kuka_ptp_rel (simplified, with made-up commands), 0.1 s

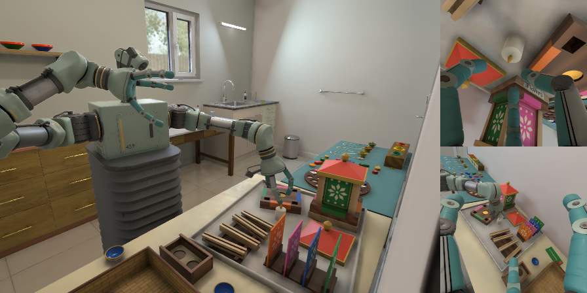R joints 97 44 -45 136 -122 76 -50, 403 -33 465, 53 80 -28, 77 -60 -23, 142, tips 0 -82 147, 71 41 147, -71 41 147. L joints 74 48 -67 101 97 -117 80, 586 322 104, 37 17 -92, -93 12 -35, 46, tips 0 21 147, 44 -25 146, -18 -11 147. Torso joints 327. Base. Camera 1003 -358 521, -71 63 -30, 66 75 1

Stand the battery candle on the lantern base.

L: PTP_REL {A1 -1.01, A2 0.36, A3 0.66, A4 0.17, A5 -0.98, A6 1.43, A7 -2.81}
L: GRIP(45.6)
